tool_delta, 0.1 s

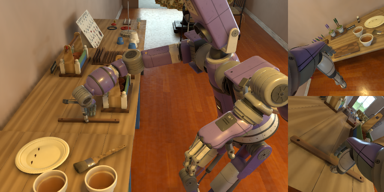R -281 830 1130, 0 100 0, 2 0 100, 38, tips 15 21 124, 21 74 125, 4 74 125, -13 74 122. L 164 471 473, 0 100 0, 96 0 27, 96, tips 15 12 123, 21 -106 124, 4 -106 125, -13 -107 122. Base. Camera 1663, 1 53 85, 100 -1 0

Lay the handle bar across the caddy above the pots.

R501499516500500500499t500500500i500500500m500500499r500500500 L500500500 B500500500
